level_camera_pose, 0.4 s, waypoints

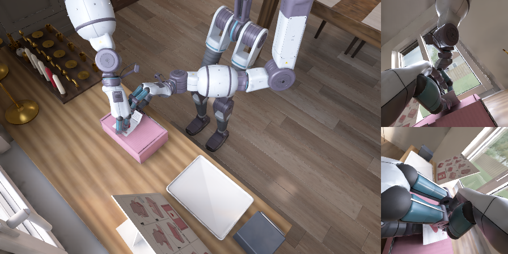R -214 866 559, -13 98 -17, 34 -11 -93, 0, tips 17 49 149, 33 61 154, 5 64 154. L -178 844 625, -61 41 -68, 22 91 35, 31, tips 21 -32 154, 29 -83 154, 5 -83 154. Camera 1720, 5 83 55, 100 -6 0
R447716390487598483534489407000t500500500i500500500m500500500 L455711406439541432522591535031t500500500i500500500m500500500

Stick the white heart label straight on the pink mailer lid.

R441718397487598484535489407000t503509499i499498498m501497499 Li500501501m500499501
